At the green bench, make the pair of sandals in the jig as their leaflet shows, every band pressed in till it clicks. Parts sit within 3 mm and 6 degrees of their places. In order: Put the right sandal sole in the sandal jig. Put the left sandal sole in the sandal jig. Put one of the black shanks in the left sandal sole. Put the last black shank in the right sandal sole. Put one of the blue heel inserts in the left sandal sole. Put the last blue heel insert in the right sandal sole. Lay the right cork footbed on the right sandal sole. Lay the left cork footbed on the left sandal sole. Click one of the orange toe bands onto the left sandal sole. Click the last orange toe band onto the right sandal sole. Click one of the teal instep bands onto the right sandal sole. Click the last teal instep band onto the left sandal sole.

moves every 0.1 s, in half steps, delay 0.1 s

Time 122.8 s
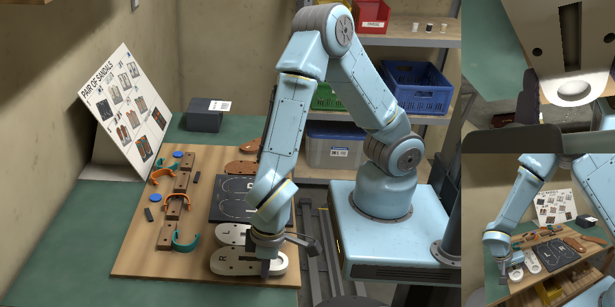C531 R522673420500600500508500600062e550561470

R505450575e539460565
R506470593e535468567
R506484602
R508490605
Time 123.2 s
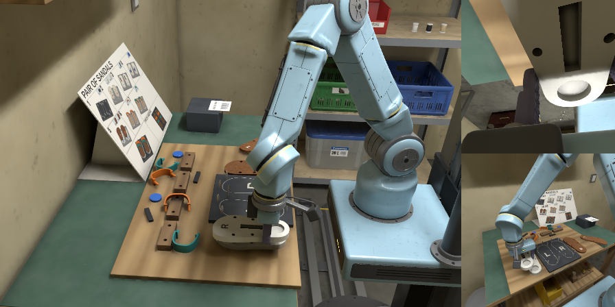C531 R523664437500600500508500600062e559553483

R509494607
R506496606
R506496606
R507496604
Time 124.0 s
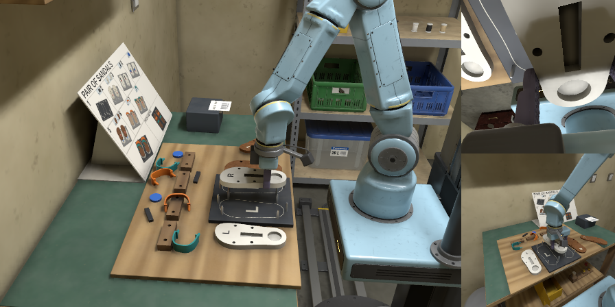C531 R527662482500600499508501600062e575546501

R503518546
R501528522
R501526506
R500518500500502500500
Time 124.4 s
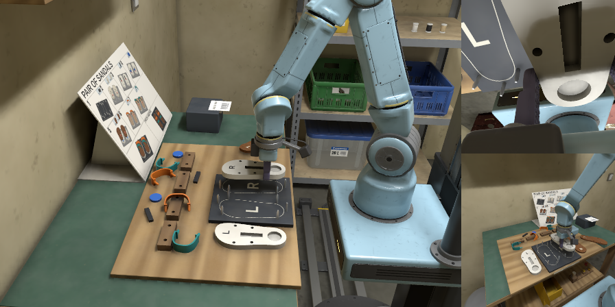C531 R528666490500600499508501600062e571548504

R500508500
hold
hold
hold
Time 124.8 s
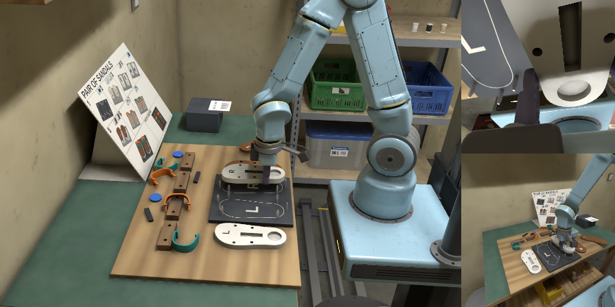C531 R528668491500600499509501600062e570548504

R498504501
R498510501501500502500
R498514501
R500516500e482508508
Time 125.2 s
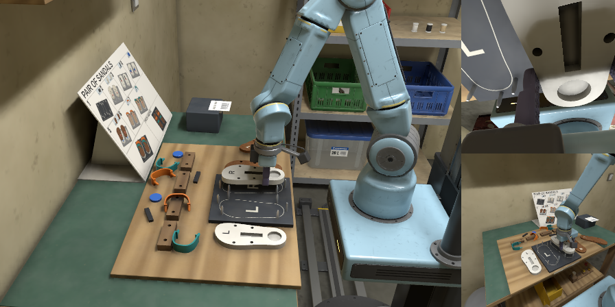C531 R528670491499600500509500600062e568549504

R500520500e479510507
R500522500
R500518500
R500514500
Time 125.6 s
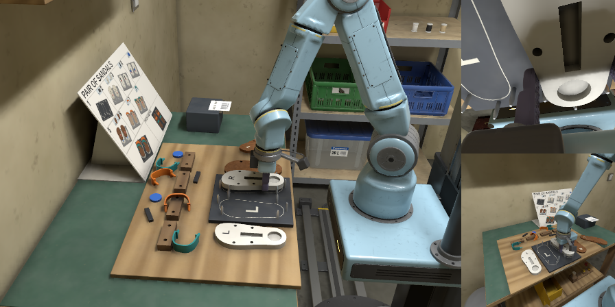C531 R528674491499600500509500600062e564551505

R500512500
R500508500
R500504500
hold
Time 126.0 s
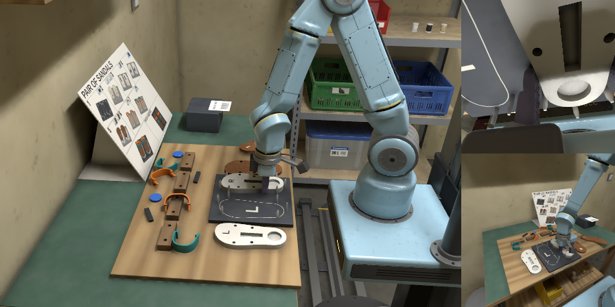C531 R528676491500600500509500600062e562552505

hold
R500500500500500500510
R499500498500500500508
hold
hold
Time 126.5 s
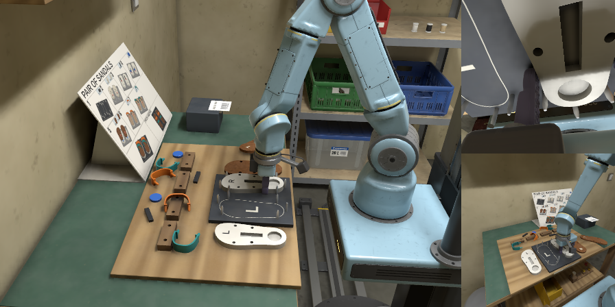C531 R528676491500600500509500600070e562552505

hold
R501500497
R500500496
hold
hold
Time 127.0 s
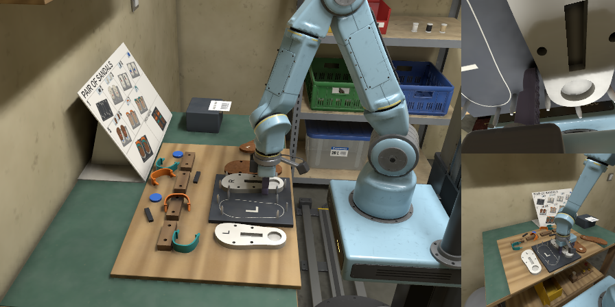C531 R528676490500600500509500600070e562552504

hold
R500478500
R502456495
R502446471
R501452444500500500497
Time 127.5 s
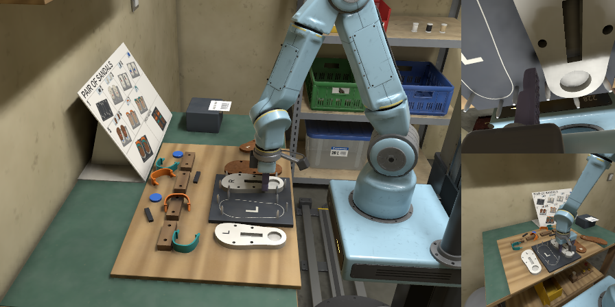C531 R528670489499600500509500600070e569549503

R502468417
R502484396
R501492387499498498500
R502492389
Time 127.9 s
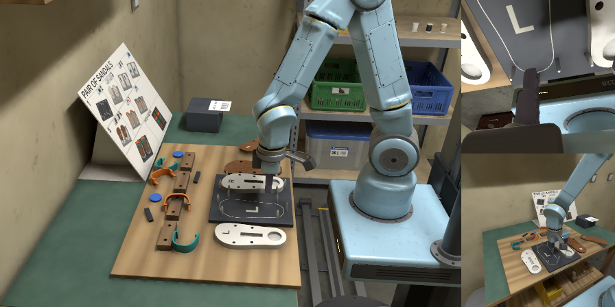C531 R528664466500600500508500600067e570548494

R503494391
R502502392
R502522412e454524459
R502538442
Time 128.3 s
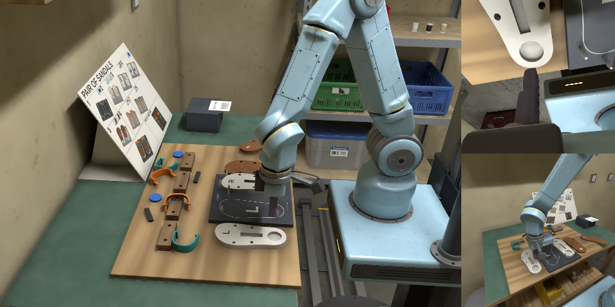C531 R528664446500600500508500600067e563551485

R500540470
R500532488
R502518499
hold
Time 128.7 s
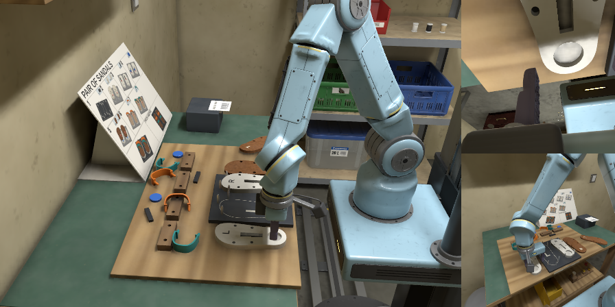C531 R528671440500600500508500600067e557555480

hold
R489510501
R479520503
R478528501
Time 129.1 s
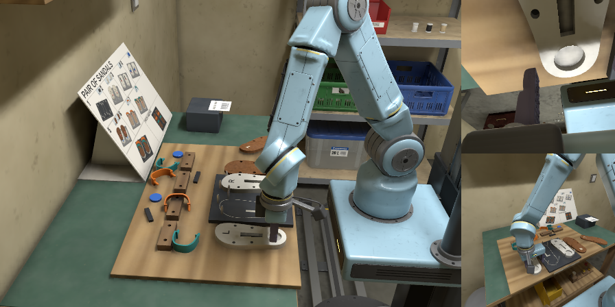C531 R527673441500600500508500600067e554556480

R483528503
R490524503
R497516502
R501508502
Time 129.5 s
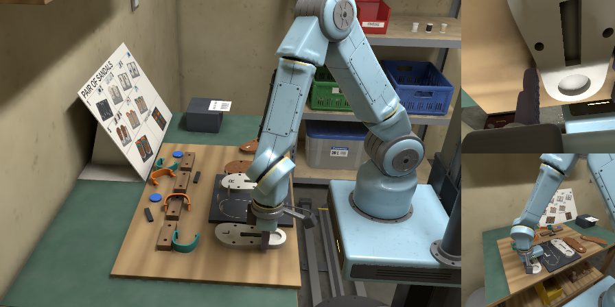C531 R524678441500600500508500600067e550559478

hold
R500500500
R500500500500500500482
hold
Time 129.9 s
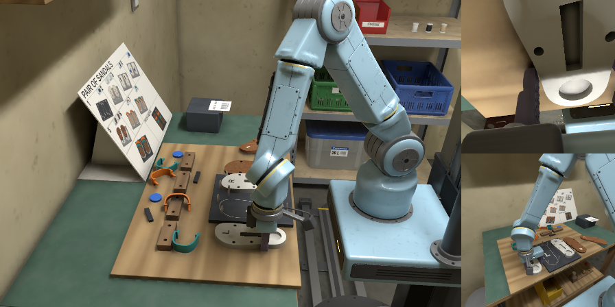C531 R524679441500600500508500600066e550560478

hold
hold
hold
hold
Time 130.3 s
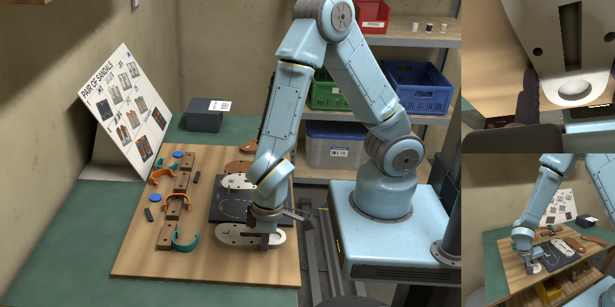C531 R524679441500600500508500600063e550560478

R500480500
R502458503
R502438520
R502430540
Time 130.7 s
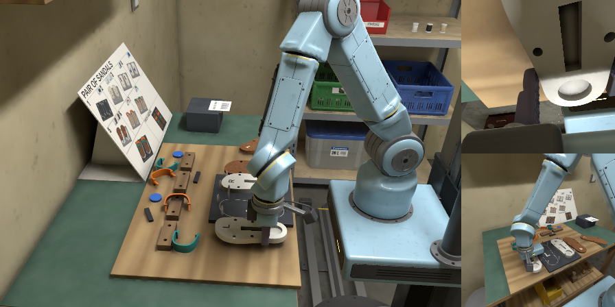C531 R524671443500600500508500600063e555555482

R504442569
R506464586500502500500
R504486582
R505498571
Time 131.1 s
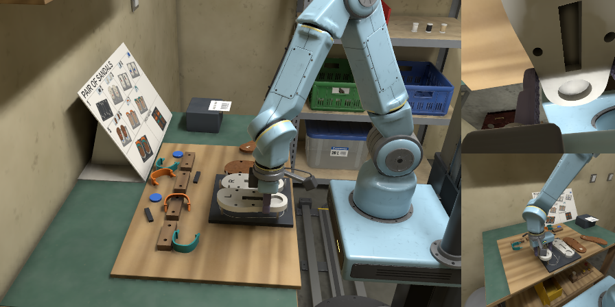C531 R525663459500600499509501600063e567549492

R504516544
R500528521
R499526507
R501516502
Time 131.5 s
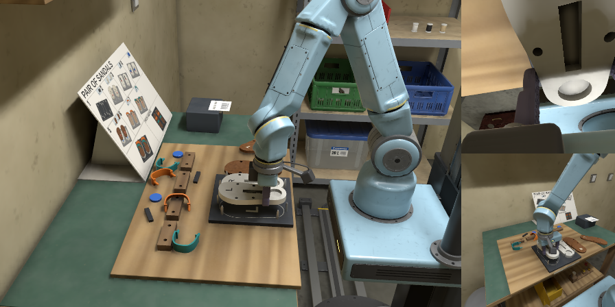C531 R526667465500600500509500600063e565550494

R500508500
hold
R500500500
hold
hold
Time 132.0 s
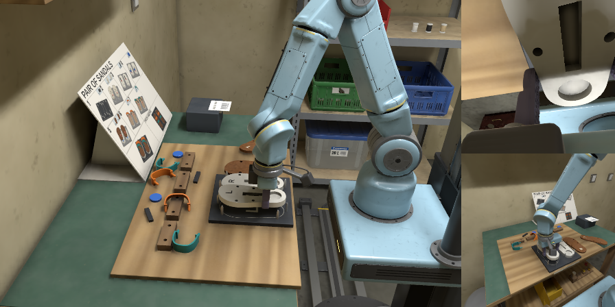C531 R526668465500600500509500600063e564550494

R500504500
R502510499
R502514499
R500516500e482508501
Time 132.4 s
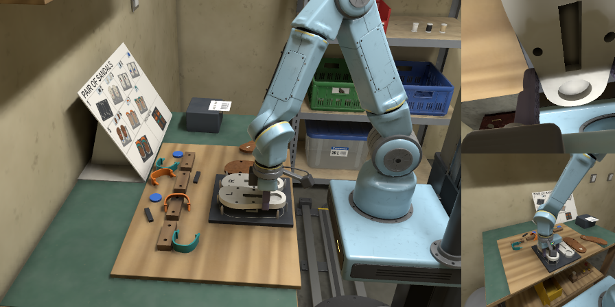C531 R526670465500600500509500600063e562551493

R498520501e479510500
R500520500e482510496
R502520499
R500516500
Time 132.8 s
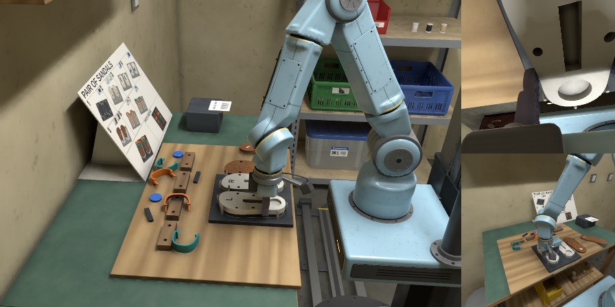C531 R526674465500600500509500600063e558553493

R498512501
R500508500
hold
hold
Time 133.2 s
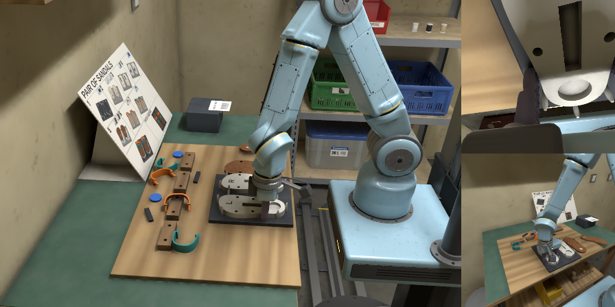C531 R526676465500600500509500600063e556554492

R500500500500500500510
R500500500500500500507
hold
hold
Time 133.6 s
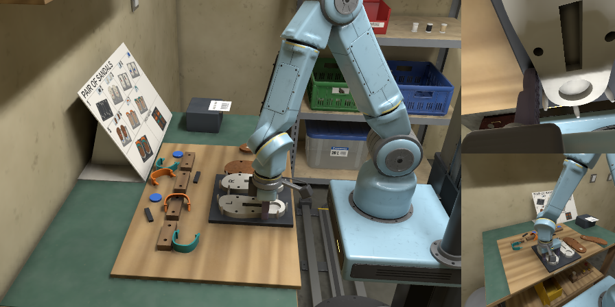C531 R526676465500600500509500600070e556554492

hold
R501500497
R500500496
hold
R499500498
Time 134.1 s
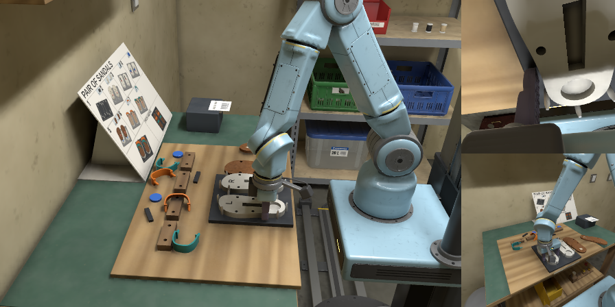C531 R526676464500600500509500600070e556554492

hold
hold
R500478500
R496456500500502500500
R473448501500512500500
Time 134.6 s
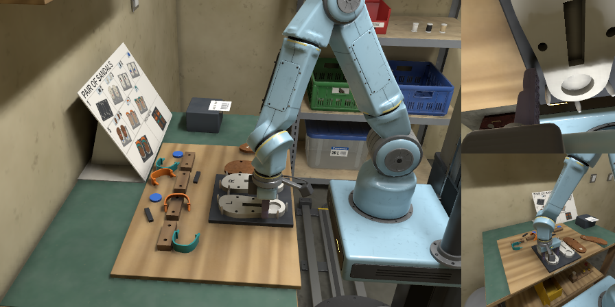C531 R525670465500600500511500599070e560552493

R444454499500524500460
R415472499500536500460
R394488499500544500460
R385496500500548500462
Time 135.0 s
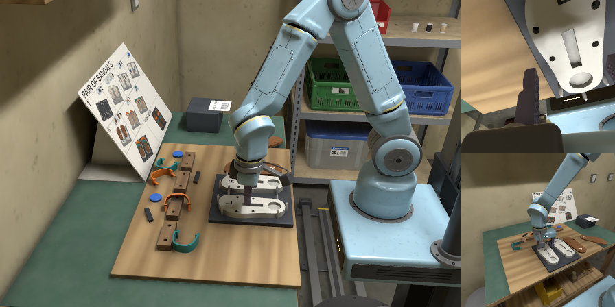C531 R509665465500600500534500594049e556554494

R385496500500548500500
R387496499500548500500e438544496
R385498500500550500500e437548494
R385498500498550501500
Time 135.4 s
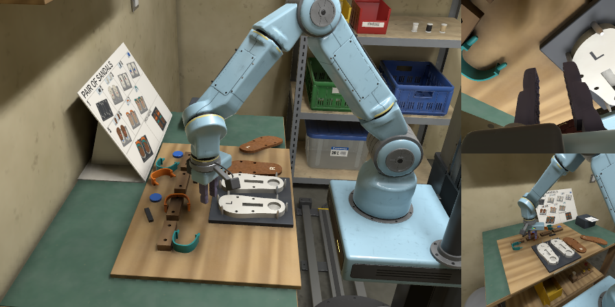C531 R484664465501600500565499576023e543563493

R387498499499548503500
R385500500501548502500
R393506500500546500500
R413524500498536501500
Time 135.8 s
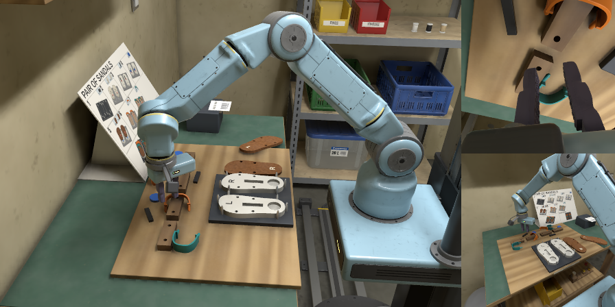C531 R460664465501600500588499548023e530576488

R438542500499526503500
R470542499501514502500
R490532499
R498518501
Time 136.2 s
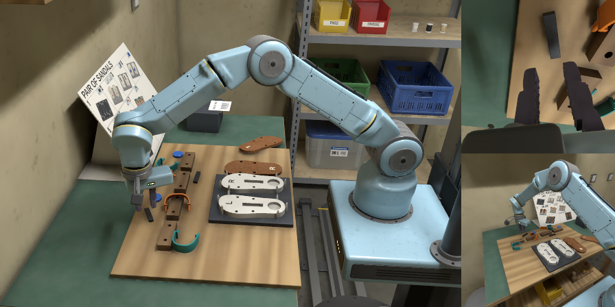C531 R452673465500600500593500537023e523586485

hold
hold
hold
R504512511
R506526524500502500493
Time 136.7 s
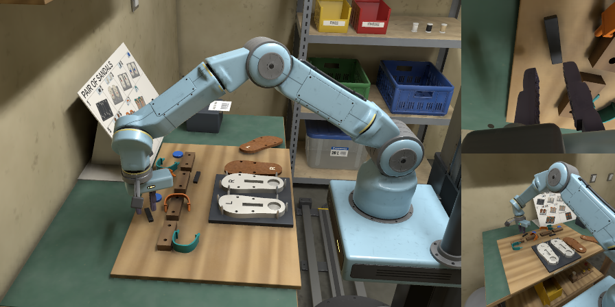C531 R452673465500600500593500537023e522586486

R508530523
R508526514
R506514506
hold
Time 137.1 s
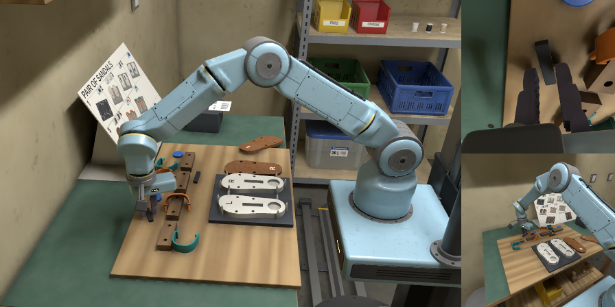C531 R453679469500600500593500536016e522586488

hold
R500500500500500500483
hold
hold
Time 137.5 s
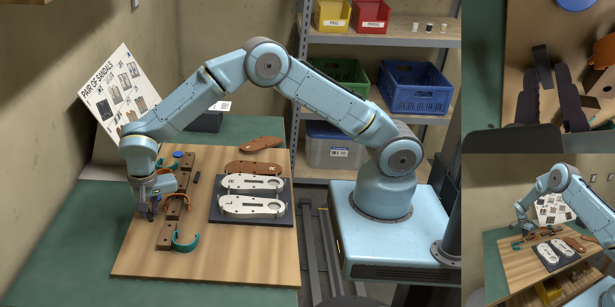C531 R454679470500600500593500536012e522586488

hold
hold
hold
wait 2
R500480500
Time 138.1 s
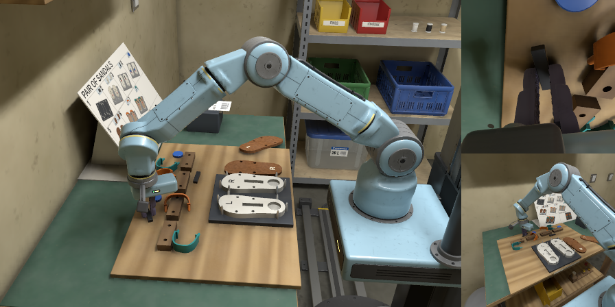C531 R454679470500600500593500536011e522586488

R504456500500498500500e514478508
R526438502501488497500
R552434503501474497500
R580450504498460497500
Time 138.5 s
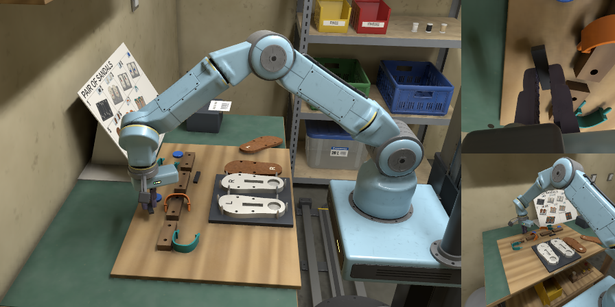C531 R457669470501600501591499542011e528578490

R597470506499452494500
R607484507499446494500
R608490504497446495500
R611492507497446495500
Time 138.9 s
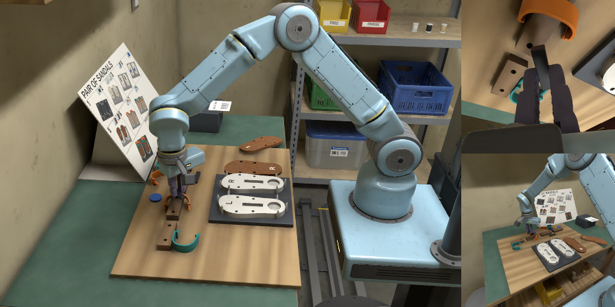C531 R478663471504600500569497572011e542564495

R609494506497446495500e558456525
R610494505497444495500e559460524
R610494508497446495500
R601498505497450495500
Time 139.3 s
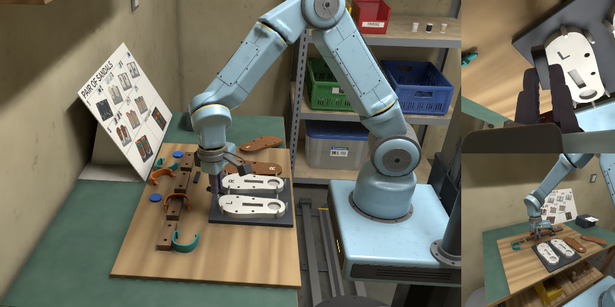C531 R502661472507600500535498594011e555555500

R589506503495456496500
R559520504495470496500
R533534502498484497500
R513536499499494498500
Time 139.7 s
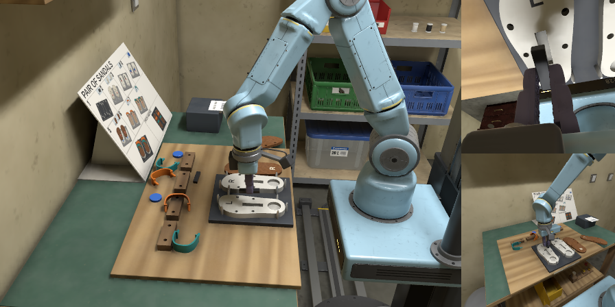C531 R518664472510600499508500600011e559553501

R504528500500498500500
R501518502
R498514501
hold
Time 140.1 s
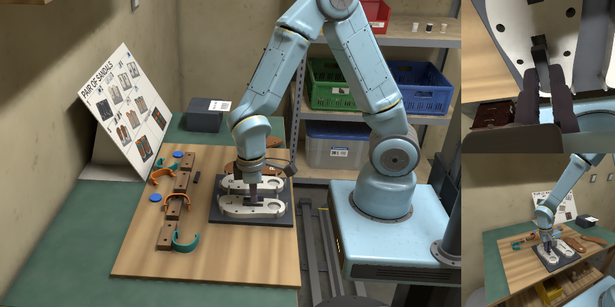C531 R519670472510599499506500600011e556555501

hold
R500500500
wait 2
R500504500
R500508500
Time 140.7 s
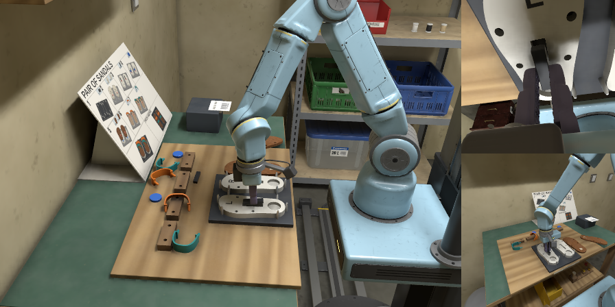C531 R519671472510599499506500600011e556555500

R500510500500502500500
R500508500
R498506501
R496504500501500502500
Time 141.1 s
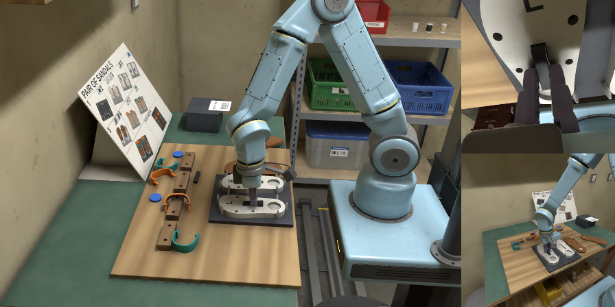C531 R519672472510599499507500600011e554556500

R497504499502500508500
R500504500501500513500
R501504502501500513500
R501504502501500511500
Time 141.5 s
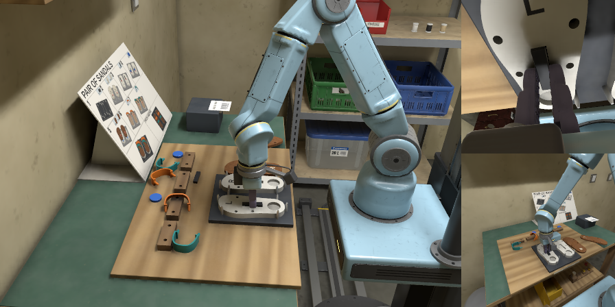C531 R519673472504600500507500600011e556555498

hold
hold
hold
R499500498500500500510
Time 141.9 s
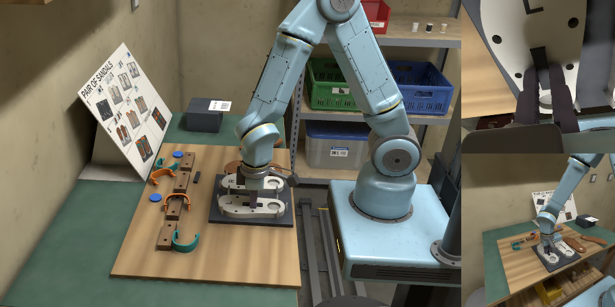C531 R519674473500600500507500600011e557554497

R499500498500500500506
hold
hold
hold
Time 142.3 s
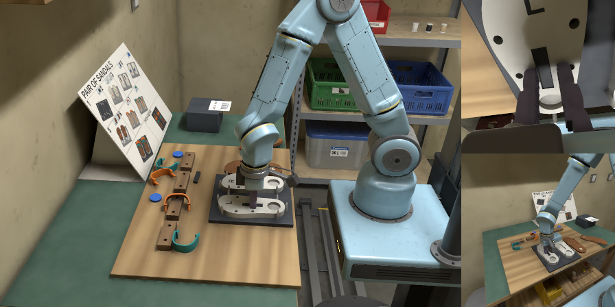C531 R519674472500600500507500600017e556554497

R501500497
hold
hold
hold
R499482503
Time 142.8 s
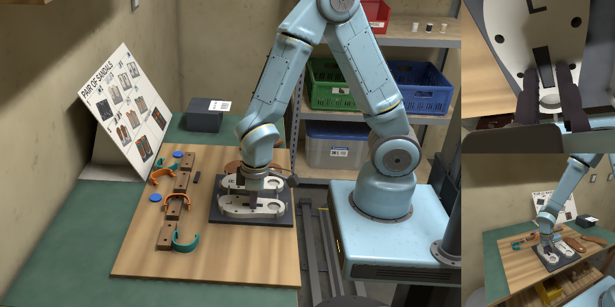C531 R519674472500600500507500600017e556554497

R492464507500500500540
R474464524498502501540
R454474541500504500540
R439486559500504500533e484512541
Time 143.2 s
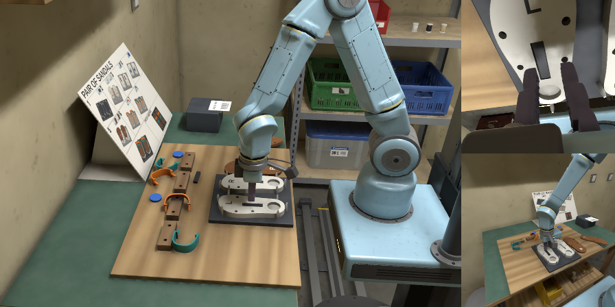C531 R515667476500600500508500600033e560552500

R429494567500504500500
R425500571500506500500
R424500570500506500500
R426500569500506500500
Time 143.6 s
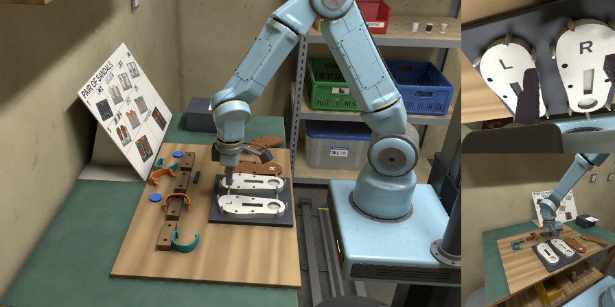C531 R500666490500600500512500599059e554557510

R429504567
R443518554501504502500
R461530537
R479532521500502500500
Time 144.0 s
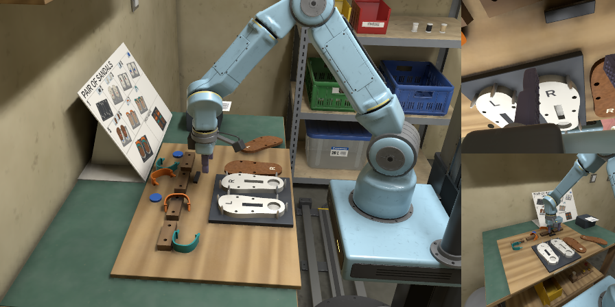C531 R487669503500600500515500599059e546564516

R490524508
R498514501
hold
hold
